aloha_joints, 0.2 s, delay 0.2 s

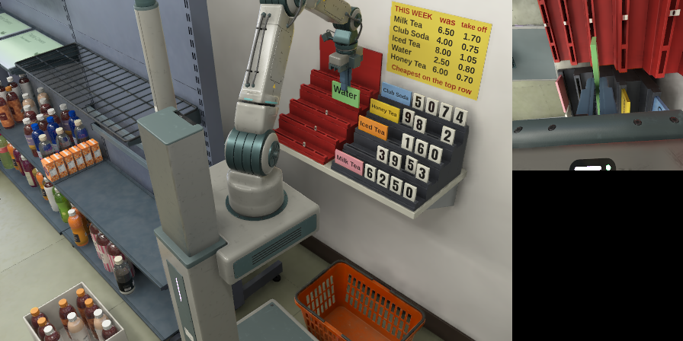R joints -28 30 -12 94 6 56 -80, 567 174 235, 2 0 -100, 100 8 2, 5. Torso joints 576. Base. Camera -551 -884 1016, 46 67 -58, 79 -61 -7
[-0.490, 0.518, -0.212, 1.642, 0.113, 0.976, -1.404, 0.04, 0.576, 0.000, 0.000, 0.000]

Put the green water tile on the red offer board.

[-0.570, 0.661, -0.180, 1.323, 0.104, 1.134, -1.261, 0.00, 0.576, 0.000, 0.000, 0.000]
